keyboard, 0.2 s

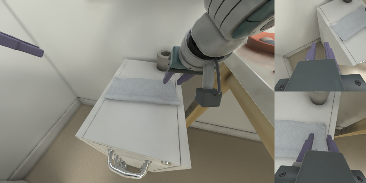R 116 200 227, 6 87 48, 99 1 -14, 35. L -236 89 208, 39 74 54, 81 0 -59, 22. Head -32 48. Camera 248, 0 74 67, 100 0 0

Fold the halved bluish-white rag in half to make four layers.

R> r1 s6 i1
